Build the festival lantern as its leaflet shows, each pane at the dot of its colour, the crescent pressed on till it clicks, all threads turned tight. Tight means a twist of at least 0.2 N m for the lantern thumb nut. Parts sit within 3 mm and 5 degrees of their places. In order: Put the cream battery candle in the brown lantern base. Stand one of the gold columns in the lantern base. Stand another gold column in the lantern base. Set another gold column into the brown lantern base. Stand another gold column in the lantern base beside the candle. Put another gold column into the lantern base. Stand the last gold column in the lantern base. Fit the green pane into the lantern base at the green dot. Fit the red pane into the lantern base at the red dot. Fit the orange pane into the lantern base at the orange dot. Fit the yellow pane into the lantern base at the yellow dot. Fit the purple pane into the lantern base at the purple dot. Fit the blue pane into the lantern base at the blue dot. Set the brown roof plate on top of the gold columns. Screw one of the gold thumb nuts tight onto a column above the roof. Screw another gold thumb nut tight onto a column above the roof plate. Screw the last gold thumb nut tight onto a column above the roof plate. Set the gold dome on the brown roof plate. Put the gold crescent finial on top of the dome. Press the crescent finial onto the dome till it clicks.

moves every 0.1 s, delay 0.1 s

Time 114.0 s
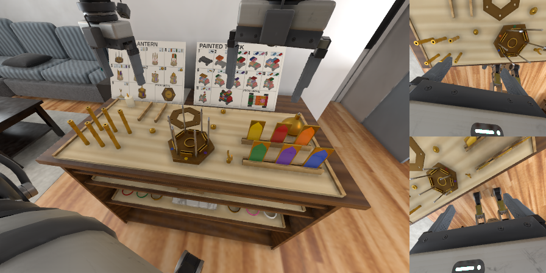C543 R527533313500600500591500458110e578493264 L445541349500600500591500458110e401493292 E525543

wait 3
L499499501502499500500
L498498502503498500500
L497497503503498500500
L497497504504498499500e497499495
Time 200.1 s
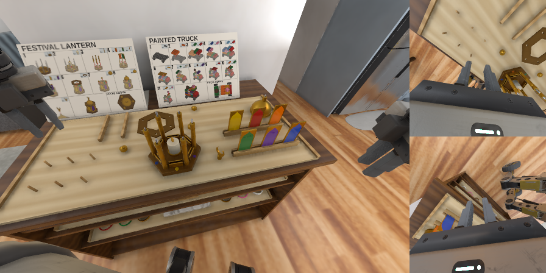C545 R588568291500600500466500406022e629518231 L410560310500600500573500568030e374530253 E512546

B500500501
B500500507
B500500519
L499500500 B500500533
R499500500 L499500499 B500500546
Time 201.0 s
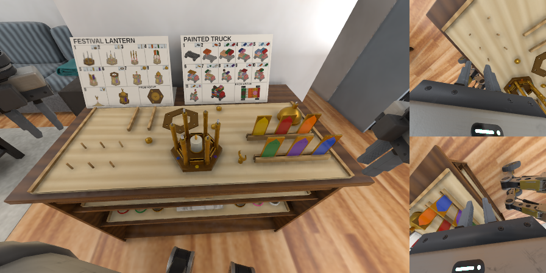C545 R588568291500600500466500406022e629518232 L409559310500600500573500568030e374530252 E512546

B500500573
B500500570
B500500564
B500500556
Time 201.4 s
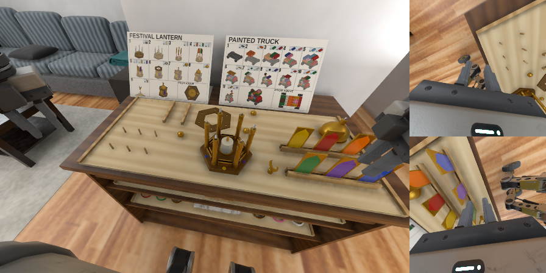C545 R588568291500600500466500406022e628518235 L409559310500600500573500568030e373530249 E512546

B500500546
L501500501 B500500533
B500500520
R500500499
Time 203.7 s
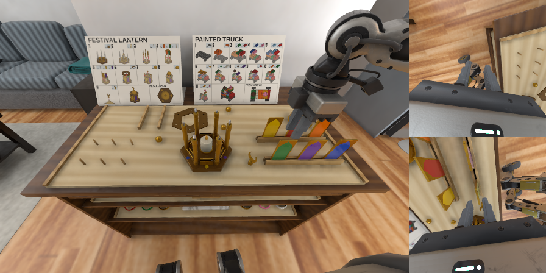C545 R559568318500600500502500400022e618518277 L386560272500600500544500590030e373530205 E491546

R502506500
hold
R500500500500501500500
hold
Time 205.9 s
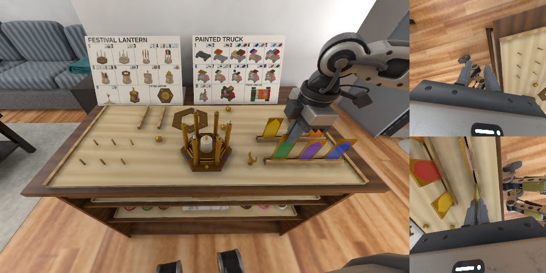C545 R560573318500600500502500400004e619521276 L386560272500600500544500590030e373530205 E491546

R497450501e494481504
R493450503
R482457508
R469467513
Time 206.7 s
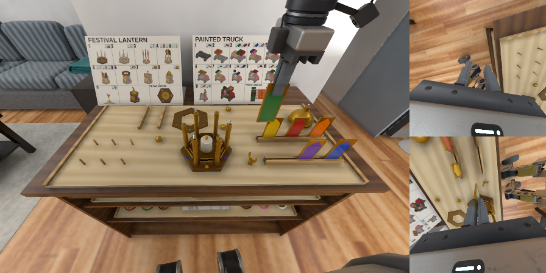C545 R539543326500600500502500400004e603505290 L386559272500600500544500590030e373530205 E491546

R454491520
R453491520
R453491520
R455493519
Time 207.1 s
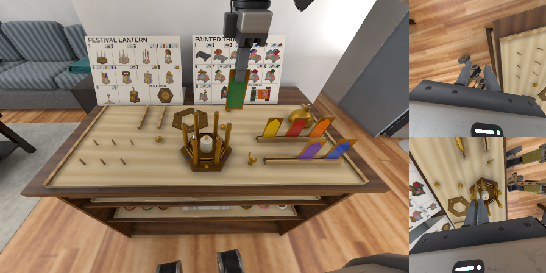C545 R518538335500600500501500400004e583499301 L386560272500600500544500590030e373530205 E491546

R460505517
R468517515
R482523509
R494522503
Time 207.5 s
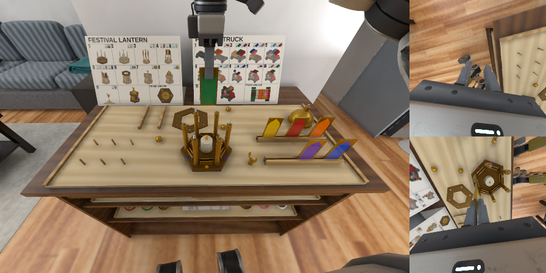C545 R502542342500600500502500400004e565499306 L386560272500600500544500590030e373530205 E491546

R500513500
hold
hold
hold
R501504500
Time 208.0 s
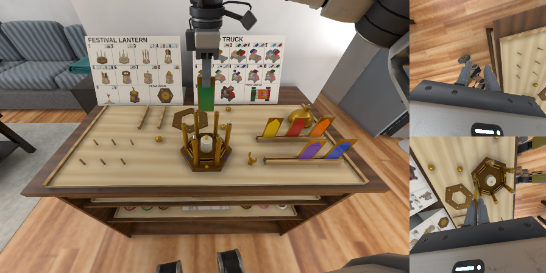C545 R502547342500600500501500400004e564502307 L386560272500600500544500590030e373530205 E491546

R501509501e502501500
R500515501e502503501
R500520500
R500530500
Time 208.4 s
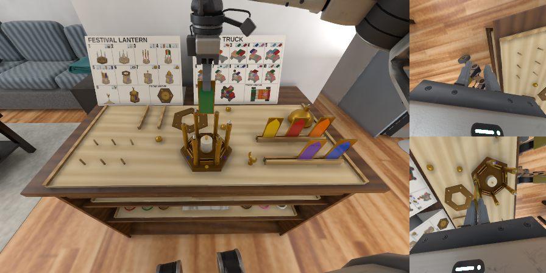C545 R502551342500600500501500400004e565503307 L386560272500600500544500590030e373530205 E491546

R500537500
R501538500
R501533500
R500525500
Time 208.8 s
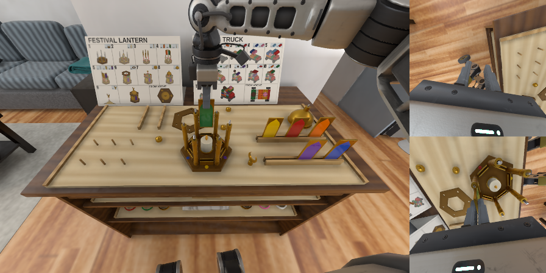C545 R502566342500600500502500400004e566509309 L386560272500600500544500590030e373530205 E491546

R500518500
R499514499
R500512500
R500507500
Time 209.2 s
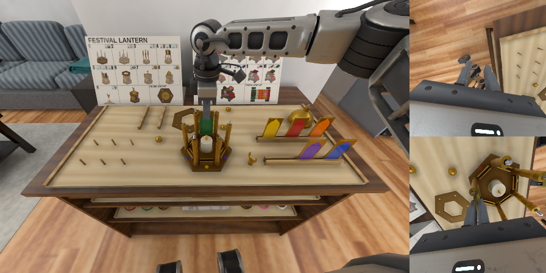C545 R502575342500600500501500400004e567514310 L386560272500600500544500590030e373530205 E491546

R500502500
hold
hold
R500501500499500500516
hold
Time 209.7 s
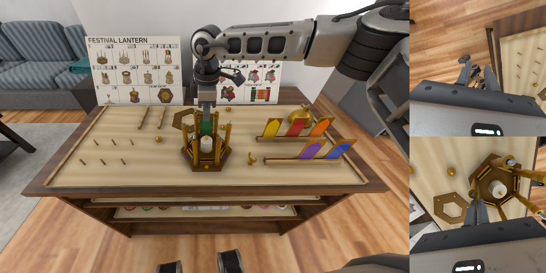C545 R502577342500600500502500400004e567515311 L386560272500600500544500590030e373530205 E491546

hold
hold
hold
hold
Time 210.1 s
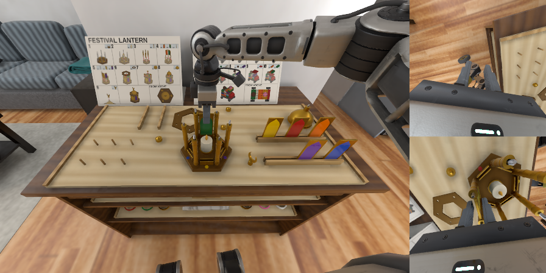C545 R502577342500600499502499400020e566515311 L386560272500600500544500590030e373530205 E491546

hold
R500488500
R501475500
R507465500
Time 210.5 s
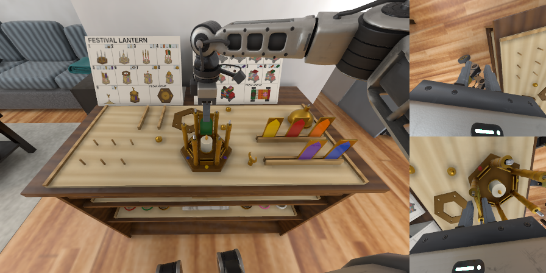C545 R502575342500600499502499400020e566514310 L386560272500600500544500590030e373530205 E491546

R515462500
R530475500e526487490
R545493500e538495488
R552504501500500500500
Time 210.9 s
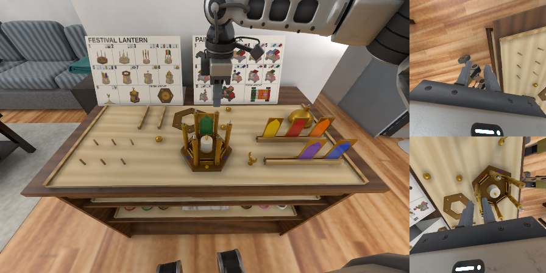C545 R512561342500600500501500400020e573507308 L386560272500600500544500590030e373530205 E491546

R552507501
R551508500
R551508500
R552508500
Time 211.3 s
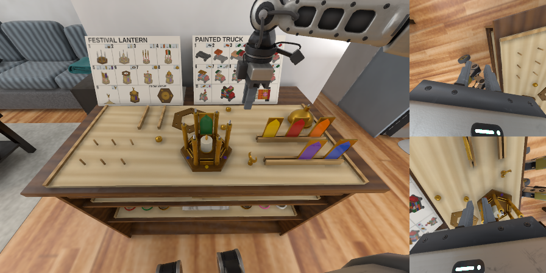C545 R535564343500600500502500400020e591510301 L386560272500600500544500590030e373530205 E491546

R552508500
R551508500e528505477
R551508501e525505477
R551507501
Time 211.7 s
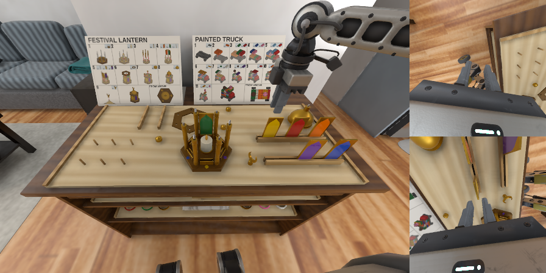C545 R558567343499600500502500400020e606514291 L386560272500600500544500590030e373530205 E491546

R550507500
R542506500
R531504500
R516502500
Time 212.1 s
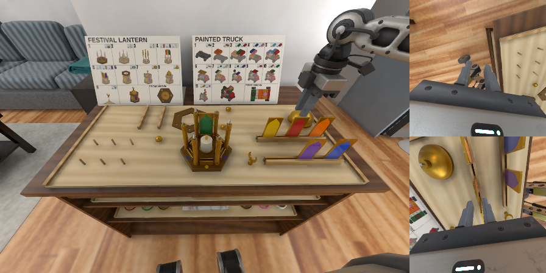C545 R578570343499600500502500400020e615518282 L386559272500600500544500590030e373530205 E491546

R505501501
hold
hold
hold
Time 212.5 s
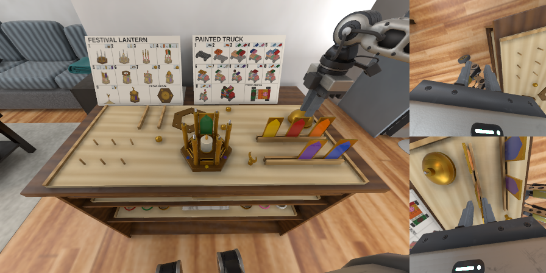C545 R581570343500600499502499400020e616519280 L386559272500600500544500590030e373530205 E491546

R500510500
R500521499
R500525499
R499522500501499500500
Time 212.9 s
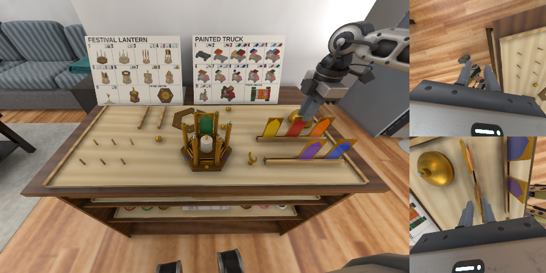C545 R581576343500600499502499400020e616520280 L386559272500600500544500590030e373530205 E491546

R500512500
R500503500500500500500
hold
R500500500500500500486
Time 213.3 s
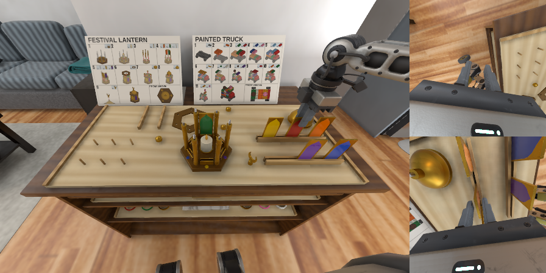C545 R580581343500600500502500400020e617522280 L386559272500600500544500590030e373530205 E491546

hold
R500500500
R500500500500500500497
hold
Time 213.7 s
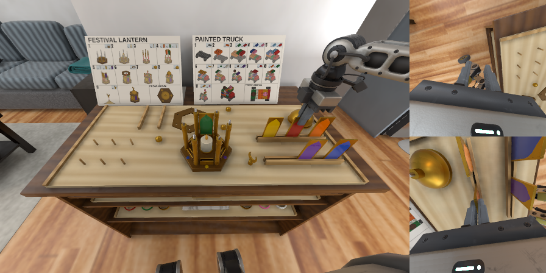C545 R581581343500600500502500400004e617522280 L386559272500600500544500590030e373530205 E491546

hold
R500488500500500500508
R500473500
R500460500
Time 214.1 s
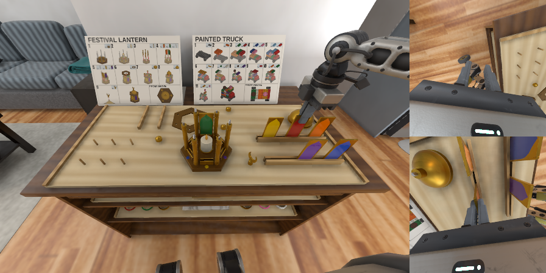C545 R581577343500600500502500400004e617521280 L386559272500600500544500590030e373530205 E491546

R499452500e496483502
R496448500
R491449499500502500500
R477459497500510500500
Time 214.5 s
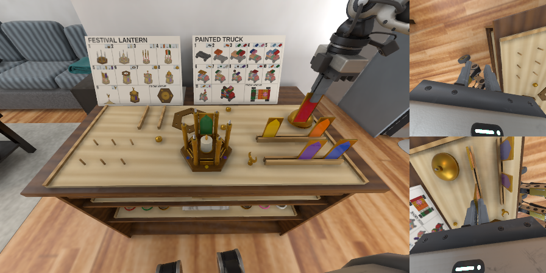C545 R579556343500600500502500400004e615515281 L386560272500600500544500590030e373530205 E491546

R463469496499518500500
R453480495499523500500
R449487495500524500500e479484516
R448491495500524500500e476482516
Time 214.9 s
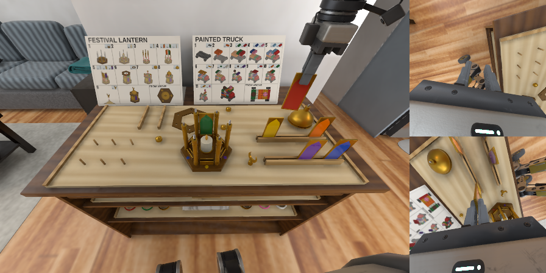C545 R562544341500600500474500403004e609508286 L386560272500600500544500590030e373530205 E491546

R448491494500524500500
R448491494500524500500
R448491494500524501500
R449491495500524501500
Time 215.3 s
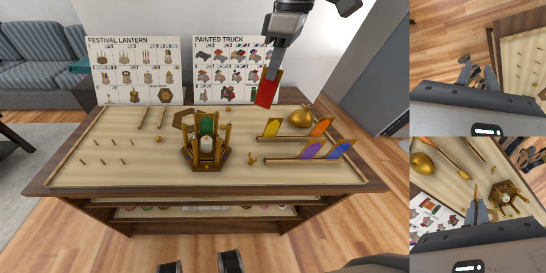C545 R539540338501600500441500419004e596501294 L386560272500600500544500590030e373530205 E491546

R450493495500523501500
R454504495500521501500e468489510
R461516496500518500500
R478522497500511500500
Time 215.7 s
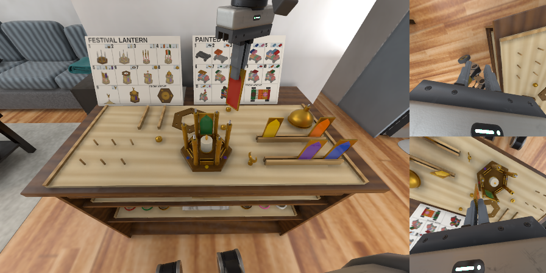C545 R518540336500600500418500443004e582495300 L386560272500600500544500590030e373530205 E491546

R493522499
R500514500
hold
hold
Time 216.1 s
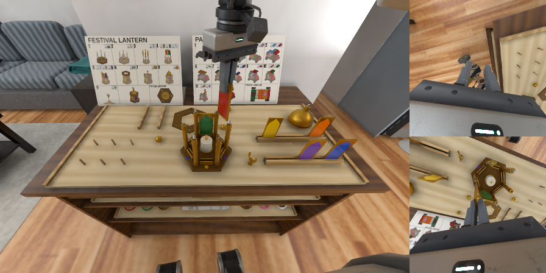C545 R514547335500600500414500448004e578497302 L386560272500600500544500590030e373530205 E491546

R501500500
hold
hold
R500504500500501500500
R501509500
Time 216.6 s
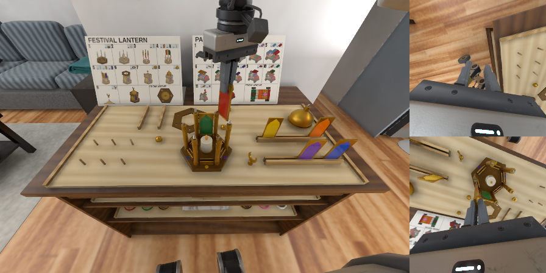C545 R514547335500600500414500448004e578497302 L386560272500600500544500590030e373530205 E491546

R501515500
R500520501
R500529500
R500537500
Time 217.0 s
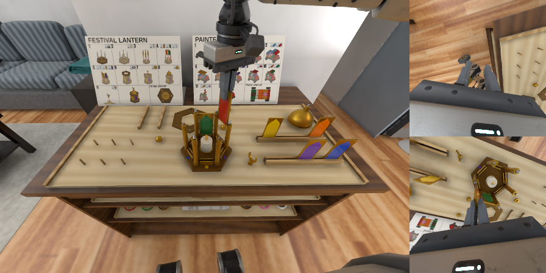C545 R515552335500600500414500449004e579500303 L386560272500600500544500590030e373530205 E491546

R500538500
R500533500
R500525500
R500518500e498504502
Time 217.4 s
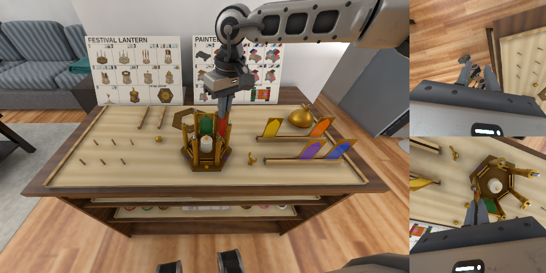C545 R515568335500600500414500449004e580507305 L386560272500600500544500590030e373530205 E491546

R500514500
R500511500
R500507500
hold
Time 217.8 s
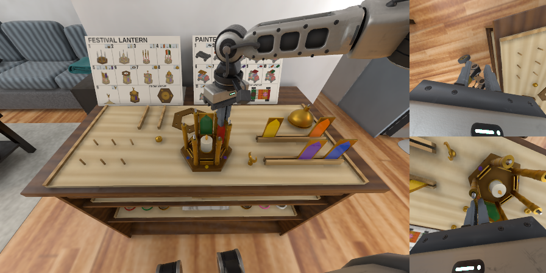C545 R515576335500600500414500449004e580509306 L386560272500600500544500590030e373530205 E491546

R500501500
hold
R500501500500500500516
hold
hold
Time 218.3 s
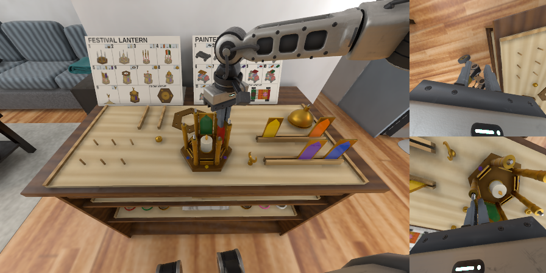C545 R514577335500600500414500449013e579509306 L386560272500600500544500590030e373530205 E491546

hold
hold
hold
R501489500
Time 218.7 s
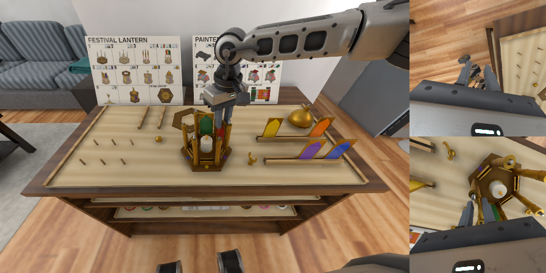C545 R514577335500600500414500449020e579509306 L386560272500600500544500590030e373530205 E491546

R501476500
R505465501
R513462501500497500500
R529474502500490500500
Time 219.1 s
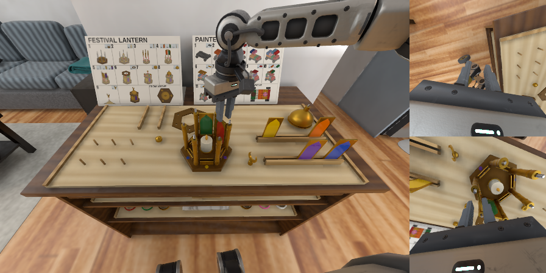C545 R515570335500600500414500449020e581505304 L386560272500600500544500590030e373530205 E491546

R544491504500484500500
R550503505500482500500
R550506505500482500500e534509481
R550507504500482499500
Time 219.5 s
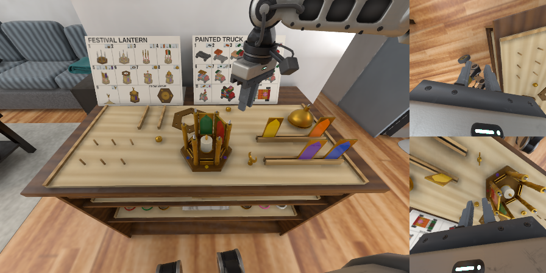C545 R532561337499600500426500432020e594506298 L386560272500600500544500590030e373530205 E491546

R550506504500482499500
R550507504500483499500
R551507505500483499500
R550507505500482500500
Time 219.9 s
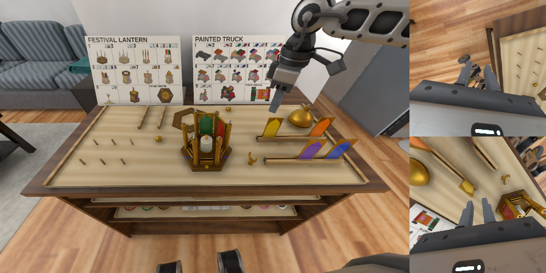C545 R555564339500600500447500415020e607511289 L386559272500600500544500590030e373530205 E491546

R550507505500482500500
R550507504500482499500e516507481
R550506504500482499500
R550506505500483500500
